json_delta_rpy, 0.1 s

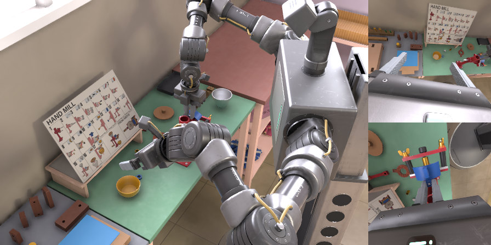R 421 -184 884, 0 0 -100, -90 43 0, 12. L 511 272 1117, 60 -45 -66, -60 -80 0, 110. Base. Camera 318 1047 1908, 8 -75 -65, -99 -10 0

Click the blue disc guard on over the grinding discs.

{"right": {"position": {"x": 0.0, "y": 0.1, "z": -1.6}, "grip": 0.00}}
